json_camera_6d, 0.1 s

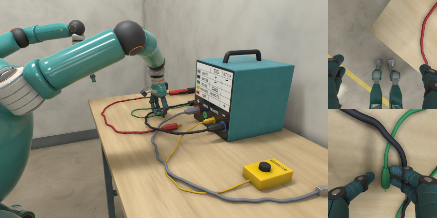R -16 16 1062, 7 88 47, -57 -36 74, 26, tips 0 -22 146, 12 21 147, -12 21 147. L -404 -157 1179, 0 94 35, 86 18 -48, 126, tips 0 75 145, 12 -74 147, -12 -74 147. Base. Camera 410, 0 -94 -35
{"right": {"position": [-0.016, 0.016, 1.062], "rotation": [-0.820, 0.321, -0.473, -0.568, -0.357, 0.742], "gripper": 0.026, "thumb": [0.000, -0.022, 0.146], "index": [0.012, 0.021, 0.147], "middle": [-0.012, 0.021, 0.147]}, "left": {"position": [-0.404, -0.157, 1.179], "rotation": [0.518, -0.304, 0.800, 0.855, 0.183, -0.485], "gripper": 0.126, "thumb": [0.000, 0.075, 0.145], "index": [0.012, -0.074, 0.147], "middle": [-0.012, -0.074, 0.147]}, "base": [0.000, 0.000, 0.000]}

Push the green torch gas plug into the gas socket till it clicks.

{"right": {"position": [-0.017, 0.018, 1.064], "rotation": [-0.821, 0.320, -0.474, -0.567, -0.356, 0.742], "gripper": 0.027, "thumb": [0.000, -0.023, 0.146], "index": [0.012, 0.022, 0.147], "middle": [-0.012, 0.022, 0.147]}, "left": {"position": [-0.404, -0.157, 1.179], "rotation": [0.518, -0.303, 0.800, 0.855, 0.183, -0.485], "gripper": 0.126, "thumb": [0.000, 0.075, 0.145], "index": [0.012, -0.074, 0.147], "middle": [-0.012, -0.074, 0.147]}, "base": [0.000, 0.000, 0.000]}
